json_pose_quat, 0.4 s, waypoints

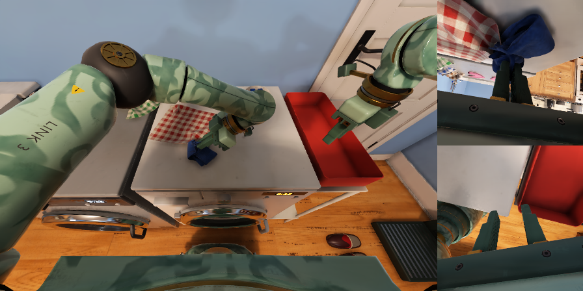R 412 -306 996, 1 1 -100, 48 -88 -1, 32. L 452 56 907, -5 74 -67, -100 -6 1, 5. Base. Head 0 54. Camera 168 0 1294, 58 0 -81, 0 -100 0
{"right": {"position": [0.412, -0.306, 0.996], "rotation": [0.004, -0.968, -0.250, -0.004], "gripper": 0.032}, "left": {"position": [0.452, 0.056, 0.907], "rotation": [0.277, -0.663, 0.629, 0.298], "gripper": 0.005}, "base": [0.000, 0.000, 0.000], "head": [0.000, 0.948]}

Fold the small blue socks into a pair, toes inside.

{"left": {"position": [0.441, 0.047, 0.899], "rotation": [0.323, -0.604, 0.686, 0.246], "gripper": 0.002}}
